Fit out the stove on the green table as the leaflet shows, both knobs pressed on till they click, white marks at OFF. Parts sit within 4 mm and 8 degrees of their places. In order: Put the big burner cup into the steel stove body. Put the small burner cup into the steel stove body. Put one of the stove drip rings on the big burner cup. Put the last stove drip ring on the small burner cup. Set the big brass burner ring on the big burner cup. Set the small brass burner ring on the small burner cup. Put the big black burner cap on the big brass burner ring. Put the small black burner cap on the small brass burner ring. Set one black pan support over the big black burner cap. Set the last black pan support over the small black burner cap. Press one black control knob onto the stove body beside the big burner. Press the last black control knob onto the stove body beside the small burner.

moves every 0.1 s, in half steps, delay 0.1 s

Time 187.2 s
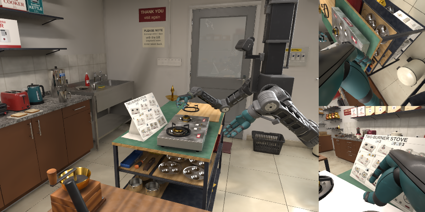C516 R547614661473574439405468503012t515528624i515567625m506544574r490541566e655631726 L587601481425564483488462408096t515512623i521394624m504394625r487393622e688605491

R545506598501524498500
R545506598501526498500
R545506598503526499500
R545508598503526499500
R546508596503526499500
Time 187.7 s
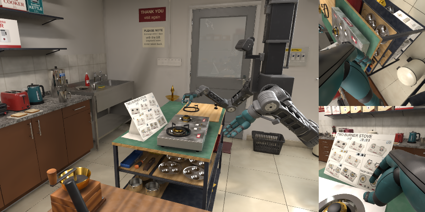C516 R558615685461575447408468523012t515528624i515567625m506544574r490541566e670634736 L587601481425564483488462408096t515512623i521394624m504394625r487393622e688605491

R546508596503526499500
R543510597503526499500
R543510597501526498500
R543510597501526498500
R546510596503526499500
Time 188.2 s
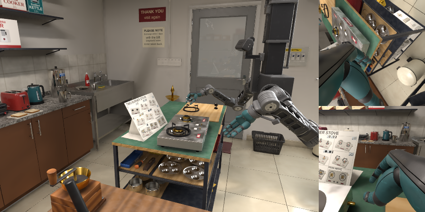C516 R570618711450576459416468544012t515528624i515567625m506544574r490541566e690633744 L587601481425564483488462408096t515512623i521394624m504394625r487393622e688605491

R546510596503526499500
R544512595501526498500
R542512594501528498500
R543512597503528499500
R543514597503526499500
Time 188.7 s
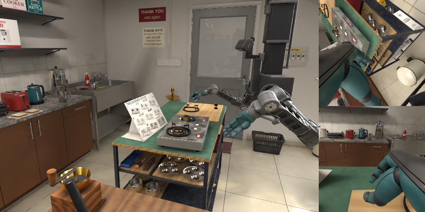C516 R581621738442577473429469563012t515528624i515567625m506544574r490541566e707632745 L587601481425564483488462408096t515512623i521394624m504394625r487393622e688605491

R543516597501526498500
R544516595501526498500
R544518595501528498500e533504484
R542520594503528499500e528502486
R541520596503526499500
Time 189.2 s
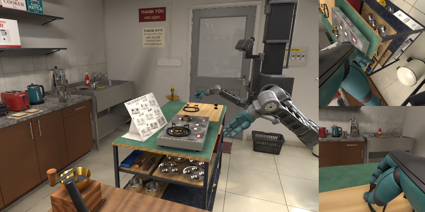C516 R594626766438578490447469579012t515528624i515567625m506544574r490541566e720634739 L587601481425564483488462408096t515512623i521394624m504394625r487393622e688605491

R542520594501526498500
R542522594501526498500
R539522587501524498500
R533520575501522498500
R526514557501516498500e502500496
